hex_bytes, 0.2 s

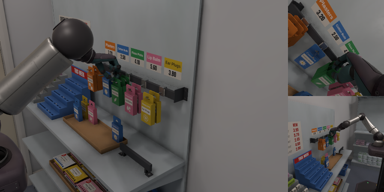R -123 355 1087, 44 90 3, 66 -35 67, 7, tips 15 35 124, 24 58 125, 7 58 125, -10 40 66, -22 40 59. Base. Camera 642, 0 37 93, 100 -1 0

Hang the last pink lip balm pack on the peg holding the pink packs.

800800800800800800EBA800800800800800800800800800800800800800800800800800800
